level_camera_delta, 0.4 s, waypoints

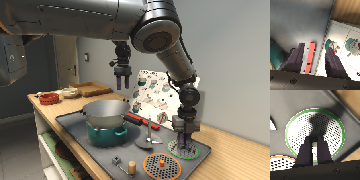R 200 357 529, 0 100 0, 100 0 6, 15. L -67 203 867, 0 100 0, 72 0 69, 46. Base. Camera 381, 1 24 97, 100 -2 0

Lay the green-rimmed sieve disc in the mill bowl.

R462375510500532501486 L500500500500500500500 B500500500
